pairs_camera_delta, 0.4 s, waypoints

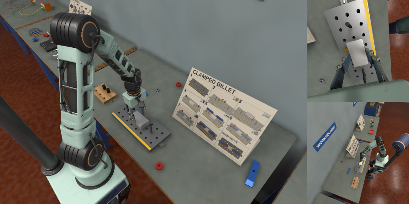R -78 77 1025, 6 69 72, -74 52 -43, 55. Base. Camera 869, -7 -68 -73

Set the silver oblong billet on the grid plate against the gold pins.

position x=+1 y=+6 z=+6 rotation rx=+0.0 ry=+0.0 rz=+0.0 grip=-9
